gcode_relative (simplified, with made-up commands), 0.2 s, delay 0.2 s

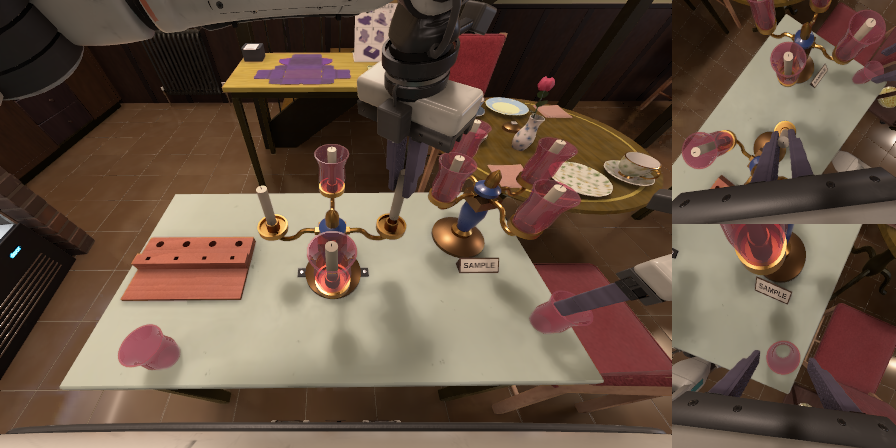R 324 -454 127, 14 4 -99, 27 -96 0, 87. L 451 -108 290, 15 -15 -98, -71 -71 0, 16. Base. Head 0 50. Camera 147 0 552, 64 0 -77, 0 -100 0

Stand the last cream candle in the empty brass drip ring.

T2 G91 G1 X0.0 Y-0.3 Z-6.3 A0.0 B0.0 C0.0 S0.0
